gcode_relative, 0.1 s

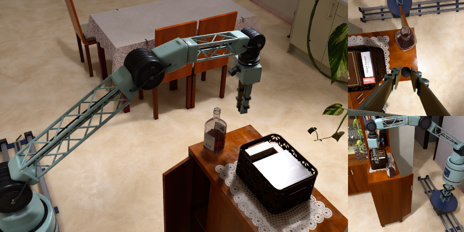R 1059 9 1298, 1 0 -100, 25 97 0, 34. Camera 166 -1056 2344, 35 69 -63, 89 -45 0

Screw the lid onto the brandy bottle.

G91 G1 X-11.1 Y1.7 Z19.5 A0.0 B0.0 C0.0 S24.4
